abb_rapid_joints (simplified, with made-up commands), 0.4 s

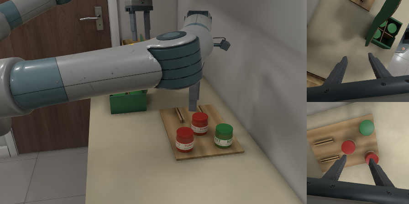R joints 101 34 -99 87 99 -88 94, 676 -202 976, 0 0 -100, -66 -75 0, 71. L joints 106 34 -103 54 -63 94 -54, 743 318 1054, -8 -23 -97, -96 -25 14, 66. Torso joints 664. Base. Camera 144 -930 1455, 41 78 -47, 88 -47 -2
T_ROB_R: MoveAbsJ [101.0,33.6,-98.9,86.8,99.3,-87.6,93.8], v10, fine, tool0;
T_ROB_R: g_MoveTo 71.2;
T_ROB_L: MoveAbsJ [106.1,34.4,-103.2,54.2,-62.8,94.0,-54.5], v10, fine, tool0;
T_ROB_L: g_MoveTo 66.1;
Set_torso [663.9];
Set_base [0.0,0.0,0.0];

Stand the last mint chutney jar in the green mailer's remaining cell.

T_ROB_R: MoveAbsJ [99.5,33.9,-101.0,69.8,99.2,-87.2,98.8], v300, fine, tool0;
T_ROB_L: MoveAbsJ [106.1,34.5,-103.2,54.3,-62.8,94.0,-54.5], v10, fine, tool0;
Set_base [0.0,0.1,0.0];
